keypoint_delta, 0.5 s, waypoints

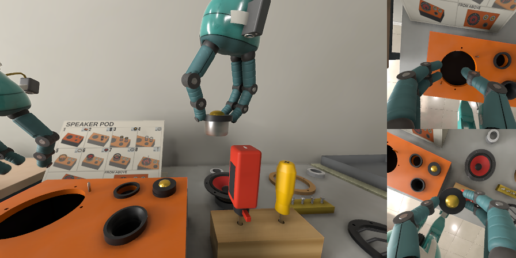R 38 4 218, -12 97 21, 87 1 49, 43, tips 0 -30 145, 12 29 147, -12 31 147. L -297 89 217, -4 95 30, 99 0 13, 35, tips 0 27 146, 12 -25 147, -12 -25 147. Base. Camera 293, 0 15 99, 100 0 0

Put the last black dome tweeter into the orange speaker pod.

R501500499512499508487499494t500516496i500488497m500486496 L500500500504500500495500499t500500500i500499500m500500500 B507494532
